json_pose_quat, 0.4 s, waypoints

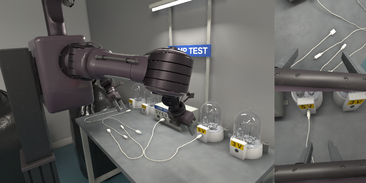R 469 -301 932, 47 -1 -88, 0 -100 1, 37. L 403 188 920, 19 -53 -83, -67 -69 29, 110. Base. Camera -113 -792 1329, 53 81 -26, 82 -57 -7
{"right": {"position": [0.469, -0.301, 0.932], "rotation": [0.003, 0.970, 0.001, 0.245], "gripper": 0.037}, "left": {"position": [0.403, 0.188, 0.920], "rotation": [0.226, 0.900, -0.325, 0.185], "gripper": 0.110}, "base": [0.000, 0.000, 0.000]}

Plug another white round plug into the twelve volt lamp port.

{"left": {"position": [0.363, 0.078, 0.890], "rotation": [0.215, 0.796, -0.534, 0.186]}}
